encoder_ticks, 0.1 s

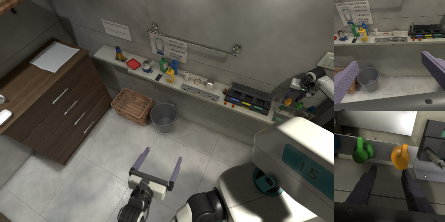R joints 99 73 -96 80 -96 87 -130, 489 -548 123, 12 -12 -98, 68 73 -1, 50. L joints -31 58 102 136 -50 89 2, 270 321 389, 73 -54 -42, -57 -82 4, 128. Torso joints 303. Base. Camera 23 328 1111, 52 -9 -85, -27 -96 -6
3175,2882,953,2962,958,3033,566,50,1699,2710,3207,3593,1474,3055,2070,128,303,0,0,2048

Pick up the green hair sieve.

3169,2880,953,2957,961,3028,568,50,1699,2710,3207,3593,1474,3055,2070,128,303,0,0,2048
